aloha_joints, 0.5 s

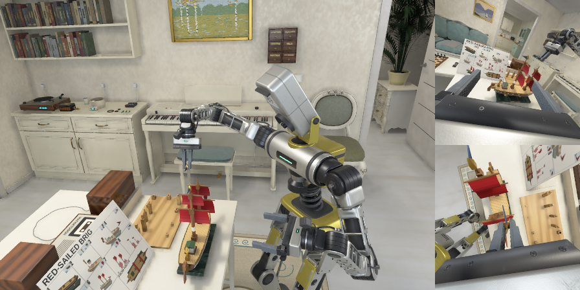R joints 120 66 -99 109 -70 84 -9, 428 -251 1121, 21 27 -94, 80 -60 1, 11. L joints -3 23 33 135 -84 73 -26, 374 218 1103, 62 -78 -7, -77 -62 13, 110. Torso joints 421. Base. Camera 808 814 1725, -40 -81 -42, -89 46 -4
[-0.053, 0.410, 0.569, 2.365, -1.461, 1.280, -0.461, 1.00, 2.096, 1.154, -1.721, 1.901, -1.214, 1.468, -0.160, 0.10, 0.421, 0.000, 0.000, 0.000]

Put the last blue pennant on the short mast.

[-0.053, 0.410, 0.569, 2.365, -1.461, 1.280, -0.461, 1.00, 2.076, 1.178, -1.720, 2.043, -1.239, 1.418, -0.050, 0.00, 0.421, 0.000, 0.000, 0.000]
